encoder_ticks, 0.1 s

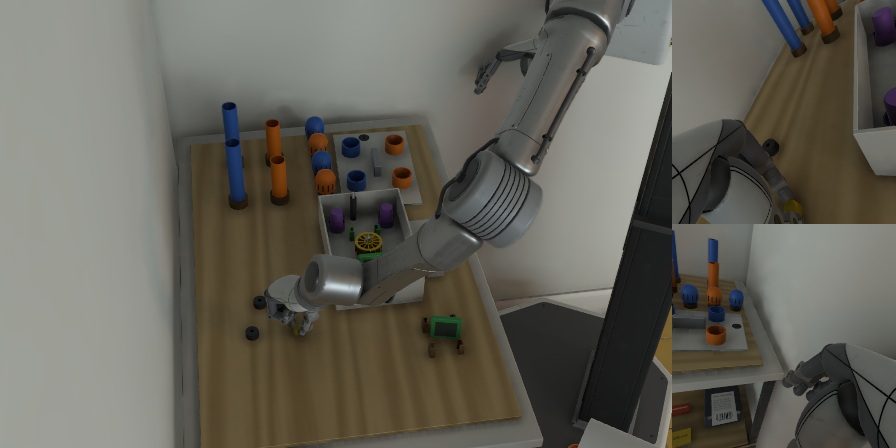R joints -42 19 -27 131 -4 -44 35, 275 -204 900, 5 33 -94, 99 -11 1, 104, tips 9 -10 133, 25 112 135, 7 113 135, -11 113 131. L joints 7 71 -61 84 25 0 40, 452 532 828, 0 1 -100, -93 36 0, 3, tips 16 -35 134, 17 -61 135, 7 -47 78, -11 -43 69. Torso joints 938. Base. Camera -49 1509 2079, 29 -68 -68, -92 -39 -1
1572,2261,1746,3538,2005,1549,2445,104,9,-10,133,25,112,135,7,113,135,-11,113,131,2124,2854,1351,3005,2333,2053,2503,3,16,-35,134,17,-61,135,7,-47,78,-11,-43,69,938,0,0,2048

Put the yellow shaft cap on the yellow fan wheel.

1571,2261,1747,3538,2005,1550,2445,104,9,-10,133,25,112,135,7,113,135,-11,113,131,2098,2877,1390,3054,2327,2018,2520,0,18,-53,128,20,-44,129,7,-47,75,-11,-43,66,938,0,0,2048
